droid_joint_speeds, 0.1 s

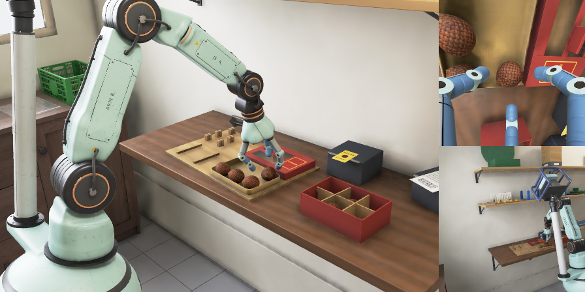R joints 9 9 111 4 33 15, 472 -77 74, 25 -4 -97, 86 -45 25, 67, tips 0 -42 146, 36 20 147, -36 21 147. Torso joints 138. Base. Camera -412 -925 675, 59 70 -41, 75 -66 -5

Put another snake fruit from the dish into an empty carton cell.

[0.00, 0.15, 0.06, 0.02, -0.22, -0.02, 0.58, 0.000, 0.015, 0.000, -0.013, -0.007, 0.000, 0.013, -0.007, 0.000, 0.000, 0.000, 0.000, 0.00]
